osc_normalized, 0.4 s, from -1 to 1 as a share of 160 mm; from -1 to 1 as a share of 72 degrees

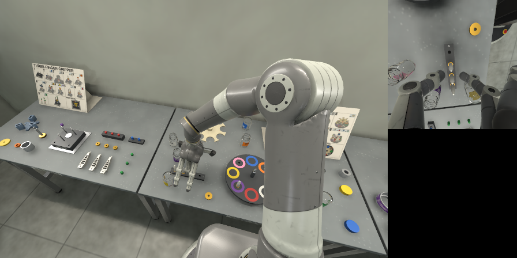R 421 290 113, -6 0 -100, -99 11 6, 33, tips 0 -29 175, 30 125 157, 0 27 178, -30 125 157. Base. Camera 17 177 855, 64 17 -75, 25 -97 0

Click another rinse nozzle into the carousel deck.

[0.005, 0.039, -0.033, -0.002, -0.002, 0.004, 0.56, 0.000, 0.000, 0.000, 0.000, 0.000, 0.000, 0.000, 0.000, 0.000, 0.000, 0.000, 0.000, 0.000, 0.000, 0.000]
